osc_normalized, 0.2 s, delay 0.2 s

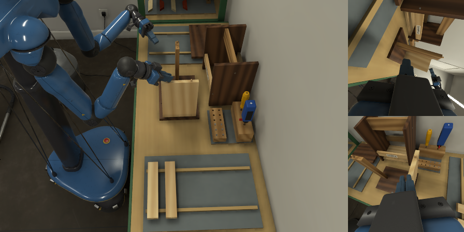R 525 -94 293, 70 33 -63, 43 -90 0, 6. L 458 320 144, 59 -73 -35, 22 -27 94, 0. Base. Camera 526 -1026 1278, 1 59 -80, 100 -2 0

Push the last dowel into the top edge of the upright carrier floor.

[0.000, -0.001, 0.002, 0.000, 0.000, 0.000, 0.55, 0.000, 0.000, 0.000, 0.000, 0.000, 0.000, 1.00, 0.000, 0.000, 0.000]
